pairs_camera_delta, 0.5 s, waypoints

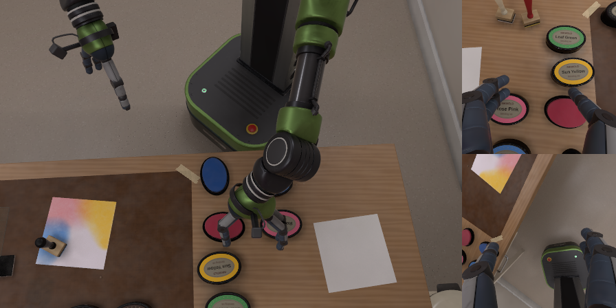R -268 -154 807, -4 61 79, -62 -63 46, 126, tips 0 -75 146, 12 74 147, -12 74 147. L 47 181 774, 6 78 63, -100 3 6, 94, tips 0 56 146, 12 -55 147, -12 -55 147. Camera 860, 0 -36 -93

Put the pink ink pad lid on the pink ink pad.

R: position x=-1 y=+1 z=+0 | L: position x=+65 y=-40 z=+30 rotation rx=+0.5 ry=+0.2 rz=+2.1 grip=+15 thumb thumb_x=+0 thumb_y=+7 thumb_z=+0 index index_x=+0 index_y=-8 index_z=+0 middle middle_x=+0 middle_y=-8 middle_z=-1
